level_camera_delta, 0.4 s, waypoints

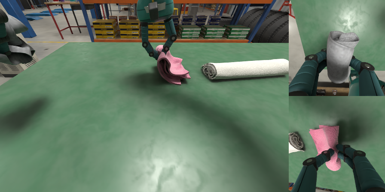R 45 139 351, 17 98 2, -98 17 4, 3, tips 0 -14 146, 12 6 147, -12 6 147. L -259 62 191, -3 100 0, 100 3 -6, 14, tips 0 20 145, 12 -11 147, -12 -11 147. Base. Head 0 43. Camera 1037, 0 68 73, 100 0 0

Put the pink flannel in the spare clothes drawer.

R511474499499500504497t500526486i500481489m500481490 L500500500500500500486t500493498i500504499m500505498 B500500500
